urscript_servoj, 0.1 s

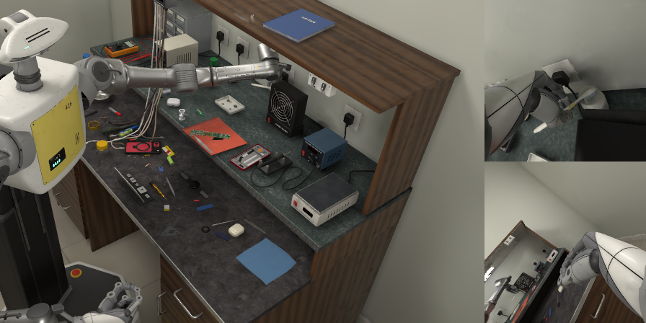R joints -16 45 4 122 122 -39 18, 451 -253 250, 0 100 0, 100 0 0, 0, tips 19 45 123, 19 58 124, 7 47 74, -11 45 66. L joints 34 60 0 52 18 -83 66, 562 852 261, 3 -1 -100, -3 -100 1, 6, tips 17 -39 134, 25 -61 135, 7 -61 135, -11 -60 131. Torso joints 773. Base. Camera 866 -952 1341, -17 75 -63, 95 29 9
servoj([-0.2769, 0.7869, 0.0785, 2.1369, 2.1368, -0.6778, 0.3058]) # right
rq_move(255) # right
set_thumb([0.019, 0.045, 0.123]) # right
set_index([0.019, 0.058, 0.124]) # right
set_middle([0.007, 0.047, 0.074]) # right
set_ring([-0.011, 0.045, 0.066]) # right
servoj([0.5954, 1.0397, -0.0083, 0.9039, 0.3071, -1.4508, 1.1448]) # left
rq_move(240) # left
set_thumb([0.017, -0.039, 0.134]) # left
set_index([0.025, -0.061, 0.135]) # left
set_middle([0.007, -0.061, 0.135]) # left
set_ring([-0.011, -0.060, 0.131]) # left
set_torso([0.773])
set_base([0.000, 0.000, 0.0000])

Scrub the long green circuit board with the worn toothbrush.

set_thumb([0.019, 0.048, 0.122]) # right
set_index([0.020, 0.054, 0.122]) # right
servoj([0.5998, 1.0388, -0.0124, 0.8979, 0.3065, -1.4493, 1.1429]) # left
rq_move(255) # left
set_thumb([0.013, -0.061, 0.125]) # left
set_index([0.023, -0.049, 0.131]) # left
set_middle([0.006, -0.054, 0.132]) # left
set_ring([-0.011, -0.057, 0.130]) # left
set_base([0.000, 0.000, 0.0001])
